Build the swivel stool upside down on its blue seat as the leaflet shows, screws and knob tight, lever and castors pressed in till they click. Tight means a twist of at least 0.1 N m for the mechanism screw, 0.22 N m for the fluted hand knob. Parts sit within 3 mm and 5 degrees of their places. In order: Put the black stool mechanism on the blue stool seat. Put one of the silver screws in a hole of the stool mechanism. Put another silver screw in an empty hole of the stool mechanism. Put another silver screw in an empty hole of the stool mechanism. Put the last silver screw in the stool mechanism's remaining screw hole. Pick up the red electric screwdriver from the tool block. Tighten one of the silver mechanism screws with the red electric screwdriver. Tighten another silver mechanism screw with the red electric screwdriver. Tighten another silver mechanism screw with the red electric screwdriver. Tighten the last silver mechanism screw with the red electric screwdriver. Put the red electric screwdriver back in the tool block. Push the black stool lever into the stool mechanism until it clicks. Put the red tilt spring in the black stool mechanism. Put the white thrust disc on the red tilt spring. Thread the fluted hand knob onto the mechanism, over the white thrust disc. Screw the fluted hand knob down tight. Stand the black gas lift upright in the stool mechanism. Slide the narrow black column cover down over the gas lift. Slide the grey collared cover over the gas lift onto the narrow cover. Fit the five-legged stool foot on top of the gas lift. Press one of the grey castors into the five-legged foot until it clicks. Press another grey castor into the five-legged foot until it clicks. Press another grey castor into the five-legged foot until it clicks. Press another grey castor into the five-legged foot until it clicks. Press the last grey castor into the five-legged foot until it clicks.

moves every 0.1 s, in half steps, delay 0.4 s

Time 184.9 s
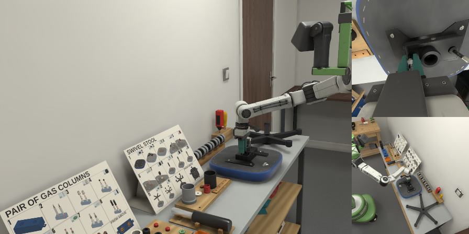C515 R578660645500600500553500584017e658581621

R500494500500500500505
hold
hold
hold
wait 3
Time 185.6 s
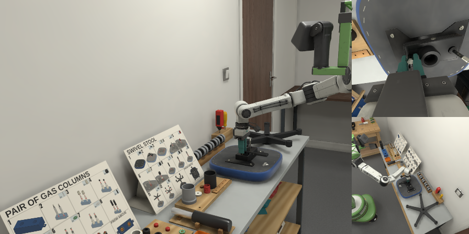C515 R578659645500600500553500584022e658580621

R502468499
R498438494500496500524
R486440481500482500500e499464511
R474470464499470498500e484476506
R466490455500464500500e473488502
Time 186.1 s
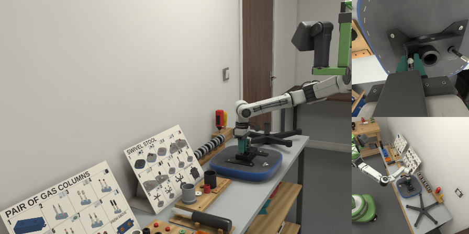C515 R578657644500600500553500585022e659580621

R465500453500462500500
R465504453500460500500
R465506453500460500500
R467506452500462500500
